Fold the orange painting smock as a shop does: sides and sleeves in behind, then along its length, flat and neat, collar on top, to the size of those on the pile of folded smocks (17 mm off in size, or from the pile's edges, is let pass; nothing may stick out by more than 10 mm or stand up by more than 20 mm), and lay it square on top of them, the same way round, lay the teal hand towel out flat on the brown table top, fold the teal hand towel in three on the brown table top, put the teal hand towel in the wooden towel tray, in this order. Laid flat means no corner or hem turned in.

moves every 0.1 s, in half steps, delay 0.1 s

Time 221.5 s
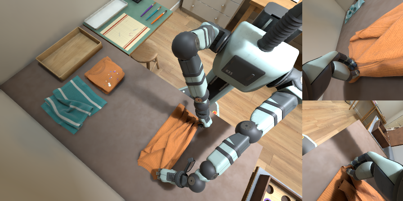C569 R584702298488599511573516433000t514536603i518548606m504548604r489543602e538595336 L532706231496600500599504489010t513470604i517447605m504448605r489452602e610644274

R496504504506500506500
R499504504
hold
hold
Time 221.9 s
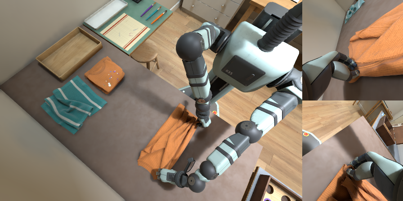C569 R583703299485598514572521434000t514536603i518548606m504548604r489543602e540595335 L532706231496600500599504489010t513470604i517447605m504448605r489452602e610644274

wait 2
R501496501499500499500
R503494500497500497500
R506492497496500496500e484506507
R508492494494500494500
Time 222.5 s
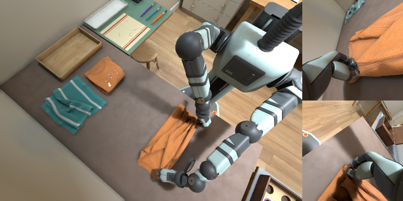C569 R584702299486598513572519434000t514536603i518548606m504548604r489543602e538595336 L531706231496600500599504489010t513470604i517447605m504448605r489452602e610644274

R510494493493500493500
R514496492493500493500
R514502492496500496500
R513506493499500496500
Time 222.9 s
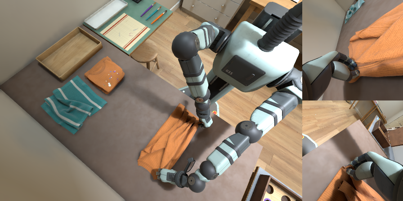C569 R586701297491599508573512433000t514536603i518548606m504548604r489543602e537597336 L531706231496600500599504489010t513470604i517447605m504448605r489452602e610644274

R507508496501500501500
R501508501506500506500
R499506504506500506500
R497504503503500506500
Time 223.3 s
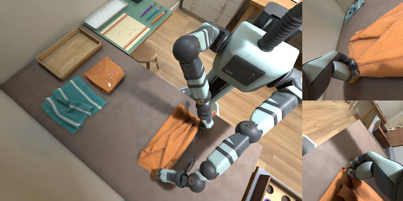C569 R587703296489599510573515433000t514536603i518548606m504548604r489543602e539597334 L532706231496600500599504489010t513470604i517447605m504448605r489452602e610644274

R497502503501500504500
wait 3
Rt501510496i499491496m500497499r500501500
Rt500501500i499497499m500500501r500505500
Rt499493502i500503500m500503501r500508500
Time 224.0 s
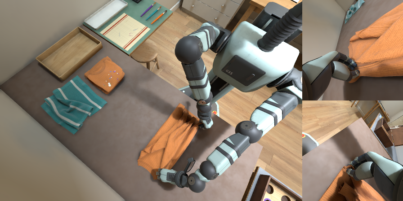C569 R586704297487599511573517433000t514536603i518548605m504548604r489543602e539597334 L532706231496600500599504489010t513470604i517447605m504448605r489452602e610644274

R499498501t499491502i500504500m500504501r500508500
Rt499491501r500505500
Rt500496500
Rt500499500
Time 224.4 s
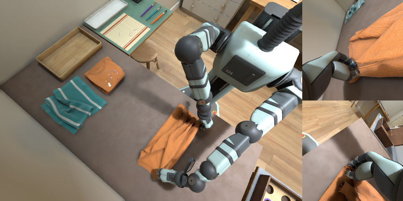C569 R586703297487599511573517433012t512527605i518551605m504552606r489552602e539597334 L531706231496600500599504489010t513470604i517447605m504448605r489452602e610644274

Rt500499500i500501500r500501500
Rt500498500i500502500m500502500r500503500
R501498501
hold
Ri500501500
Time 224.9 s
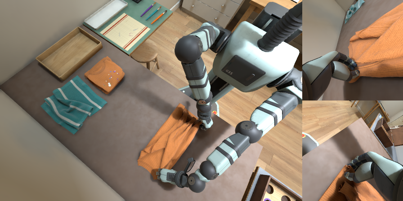C569 R586703297487599511573517433017t512525604i518554605m504554606r489555602e539597334 L532706231496600500599504489010t513470604i517447605m504448605r489452602e610644274

Rt500497500i500503500m500503500r500503500
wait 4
Ri500501500m500501500
Rt500497500i500503500m500503500r500503500
R499498501
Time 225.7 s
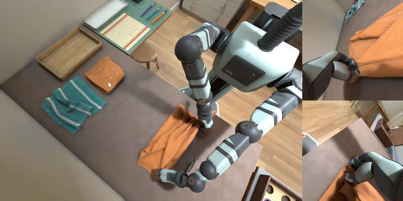C569 R586703297487599511573517433023t512522604i518557605m504557606r489558602e539597334 L532706231496600500599504489010t513470604i517447605m504448605r489452602e610644274

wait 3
Ri500501500m500501500
Rt501497500i500503500m500503500r500503500
hold
hold
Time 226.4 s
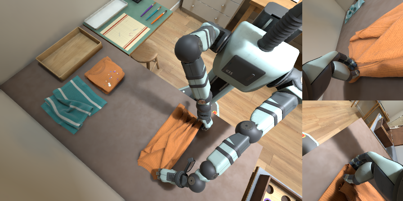C569 R586703297487599511573517433031t512518605i518561605m504561606r489562602e539597334 L532706231496600500599504489010t513470604i517447605m504448605r489452602e610644274

hold
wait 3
R500498503
hold
hold
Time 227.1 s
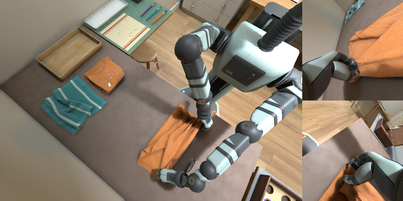C569 R586703297487599511573517433034t513516604i518562606m503562606r489563602e539596334 L532706231496600500599504489010t513470604i517447605m504448605r489452602e610644274

hold
R500490500
R500478500t500499500i500501500m500501500
R501464501r500501500
R496454501500502500500
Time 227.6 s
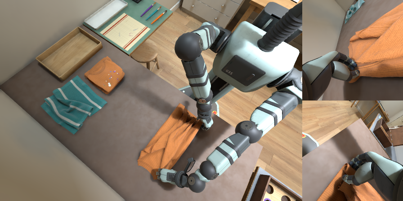C569 R586701297487599511573517433034t513516604i518562606m503563606r489563602e539595336 L531706231496600500599504489010t513470604i517447605m504448605r489452602e610644274

R479448499499510499500t500499500i500501500
R458448497496520496500t500499500m500501500
R439458498492528494500
R428470496490532493500
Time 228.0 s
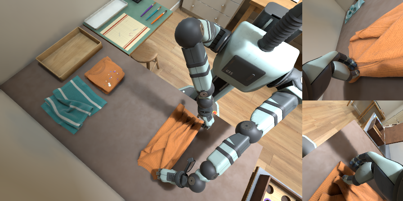C569 R579689297491599510566514426036t513515604i518564606m503564606r489564602e534586348 L532706231496600500599504489010t513470604i517447605m504448605r489452602e610644274

R424478494490534493500
R422484493490536493500t500499500m500500499r500501500
R422486493492536494500
R424490491493536496500i500501500m500501500e467514547
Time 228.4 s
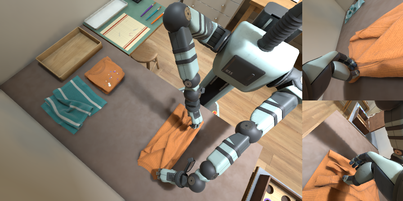C569 R565685296497600504547505412037t513515604i518564606m503564606r489564602e527587358 L532706231496600500599504489010t513470604i517447605m504448605r489452602e610644274

R422492487493536499500m500501500
R419496487497536500500
R418498483497536500500
R419498479497536500500t500499500
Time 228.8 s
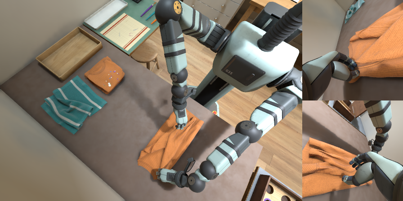C569 R547683294500600501521501402038t513514604i518565606m503565605r489565602e522589367 L531706231496600500599504489010t513470604i517447605m504448605r489452602e610644274

R418498477499536501500
R417498476499536501500
R418498472499536501500
R418500472499536501500i500501500r500501500
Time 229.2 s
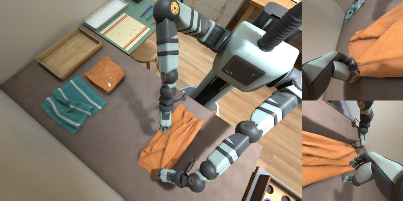C569 R528683289500600499494499400039t513514604i518565606m503565605r489565602e520591368 L531706231496600500599504489010t513470604i517447605m504448605r489452602e610644274

R421498472497534503500
R427498472497532503500e496520479
R441498474499526501500e497520477
R452500480499520501500
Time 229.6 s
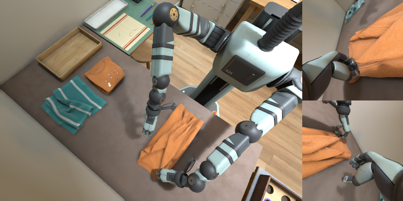C569 R510683283499600498468498405039t513514604i518565606m503565605r489566602e520593364 L531706231496600500599504489010t513470604i517447605m504448605r489452602e610644274

R468498484499514501500
R480498491500510500500
R493498496
hold
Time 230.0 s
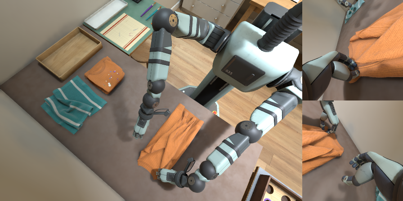C569 R501684280499600498457497410039t513514604i518565606m503565605r489566602e520595361 L531706231496600500599504489010t513470604i517447605m504448605r489452602e610644274

R503498500
hold
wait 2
L507502504t500503501e504500496
L507500504t500504501m500499501r500497500e509492489
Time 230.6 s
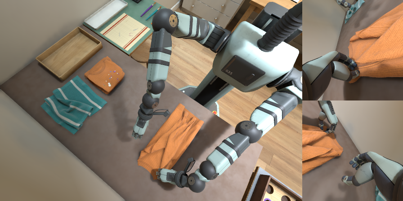C569 R501683280499600498457497410039t513514604i518565606m503565605r489566602e520596361 L531706231496600500599504489010t513470604i517447605m504448605r489452602e610644274

L508498503t500508501i500496501m500495501r500491500e510492487
Lt500505501i500498501m500498501r500493500e507494490
L507496504500500500500t500509500i500495500m500494500r500493500e504494493
L507496504t500505500i501499500m500498500r500499500e503498497
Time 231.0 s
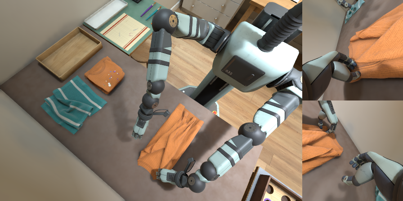C569 R501684280499600498457497410039t513514604i518565606m503565605r489566602e520596361 L531705231497600500599503489017t513475604i517445605m504446606r489445602e611641272

L507496504t500508500i501496500m500495500r500496500e501500499
L506492503t500509500i500495500m500495500r500495500e503498497
L504488504t500509500
L506486506t500505500r500497500
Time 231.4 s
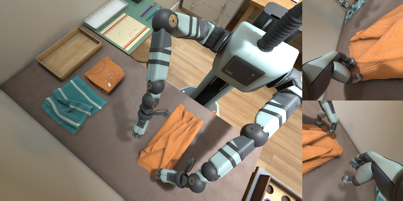C569 R501683280499600498457497410039t513514604i518565606m503565605r489566602e520595361 L532705231497600500599503489030t513483604i518440605m504440605r489440602e612640270

L507490504t500499500
hold
Lt500497500
hold
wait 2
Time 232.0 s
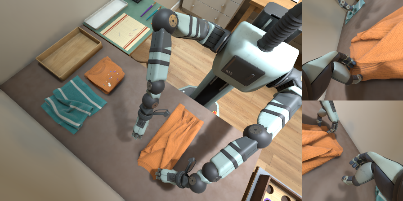C569 R501684280499600498457497410039t513514604i518565606m503565605r489566602e520595361 L532703231497600500599503489032t513483604i517438605m504439605r489438602e613637269

L507496504
L508496506
hold
hold
hold
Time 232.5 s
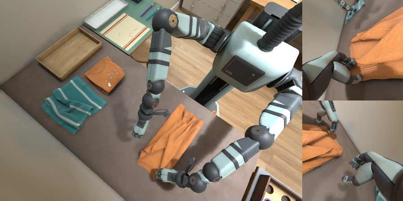C569 R501684280499600498457497410039t513514604i518565606m503565605r489566602e520595361 L532703231497600500599503489032t513483604i517438605m504439605r489438602e614636268

R503500494 L506496503
R503502486i499500500 L506494503
R504506476499498501500 L506490503
R506508469499496501500t500501500i500499500r500499500 L506488503
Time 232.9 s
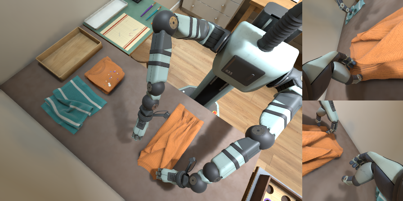C569 R501684277498600497457497410039t513514604i517565605m503565605r489566602e521597358 L532702232497600500599503489032t513483604i517438605m504439605r489438602e614635268

R506510460500496500500m500499500 L506484503
R506512452500494500500t500502500i500498500r500498500 L506482503
R506514443497494500500t500505500i500497500 L506480503
R506514441497494500500t500501500i500498500m500499500 L504480504
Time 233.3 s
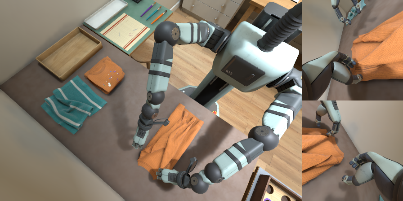C569 R501687266499600497461496408036t513515605i518564606m503564605r489564602e523601349 L532699231497600500599503489032t513483604i517438605m504439605r489438602e615632266

R506518443499494501500t500503500i500498500m500499500r500499500 L504486504500498500500
R504520445499494501500t500499500m500499500r500499500 L504490501500492500500
R504518453500494500500m500499500 L501494499500484500500
R504514465500496500500t500499500 L500496497500476500500
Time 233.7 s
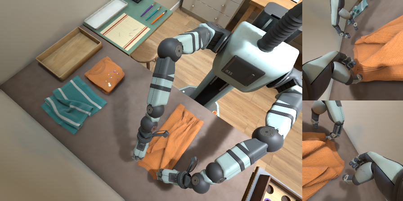C569 R501692254499600497465497406034t513516605i518562605m503563605r489563602e527609339 L532697231497600500600503495032t513483604i517438605m504439605r489438602e616629265

R503512475499496501500 L499496499500472500500
R503508483t500501500m500499500r500499500 L497496497499470501500
R501506487500498500500 L497498497499470501500
R501506490 L499498496500470500500
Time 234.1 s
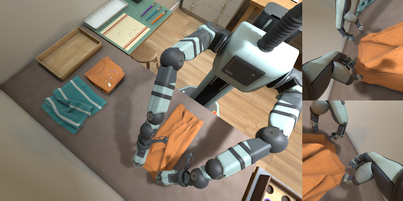C569 R501694249499600497467496406033t513517605i518562605m504562605r489563602e529614335 L531697230496600499598504517032t513483604i517438605m504439605r489438602e617626265

R503504492 L497498497500472500500
R503504494 L497498497499472499500
R503504497500498500500 L497498497499472499500
R501502499 L497496497500474500500
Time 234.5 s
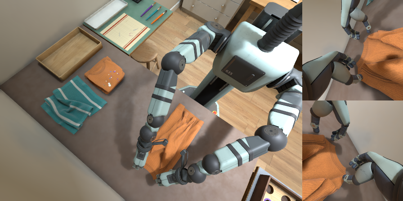C569 R502696247499600497468497405033t513517605i518562605m504562605r489562602e530616333 L530697229497600498593503536032t513483604i517438605m504439605r489438602e616626266

L500498497500478500500
R503500500 L500500500500482500500
L501498501500488500500
R501500501 L503498500500492500500
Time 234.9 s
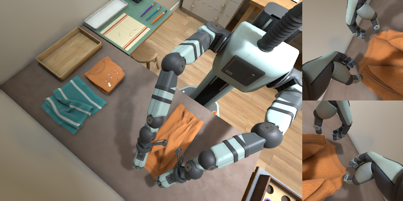C569 R501696247499600497468497405033t513517605i518562605m504562605r489562602e531617333 L529697228497600498586503551032t513483604i517438605m504439605r489438602e613626269

hold
hold
R503498503
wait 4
R503496503 L503498500
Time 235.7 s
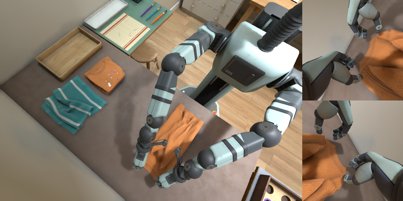C569 R501696247499600497468497405033t513517605i518562605m504562605r489562602e531617333 L528697227497600498585503552032t513483604i517438605m504439605r489438602e612626269

hold
R503498503
hold
hold
R503502503 L506502503500498500500
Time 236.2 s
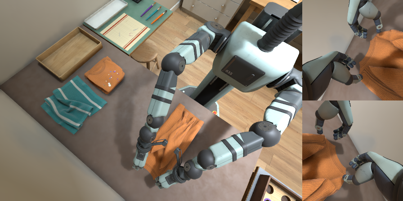C569 R501696247499600497468497405033t513517605i518562605m504562605r489562602e531617333 L528696227497600498585503552032t513483604i517438605m504439605r489438602e612627270

R501508504500502500500 L504508501
R500514506501504499500 L506514500501496499500
R497520506503504500500 L506518497501494499500
R497522506503504500500 L506522497500492497500
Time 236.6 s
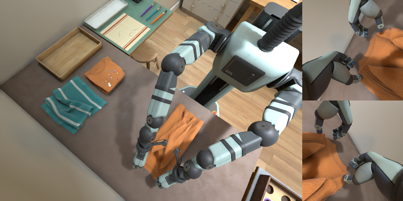C569 R501699248500600498466498406033t513517605i518562605m504562605r489562602e531619332 L529699227498600499584502554032t513483604i517438605m504439605r489438602e610629271

R499524507504506499500 L507524499501492496500
R499524507504506499500 L508522497503492497500
R499520507503504500500 L508520497501492499500
R500516506503504500500 L508514500501494499500
